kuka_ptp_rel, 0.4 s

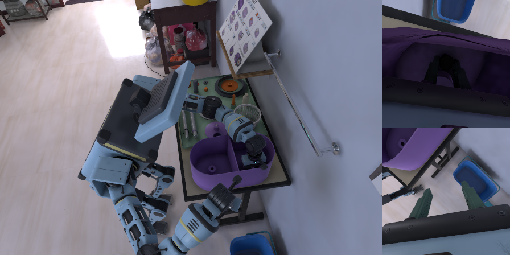R joints 117 56 -59 103 101 -96 -21, 524 -257 967, 12 35 -93, 95 -32 0, 60. L joints 112 5 -80 55 80 -81 -24, 642 1 758, 4 -18 -98, -95 -30 1, 27. Torso joints 298. Base. Camera 511 -683 1959, -15 62 -77, 99 14 -7

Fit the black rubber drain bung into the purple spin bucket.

R: PTP_REL {A1 -0.04, A2 -0.17, A3 -0.08, A4 -0.40, A5 -0.09, A6 -0.01, A7 -0.25}
L: PTP_REL {A1 -1.56, A2 -0.95, A3 -0.26, A4 -2.31, A5 -0.85, A6 1.52, A7 -1.39}
L: GRIP(0.3)
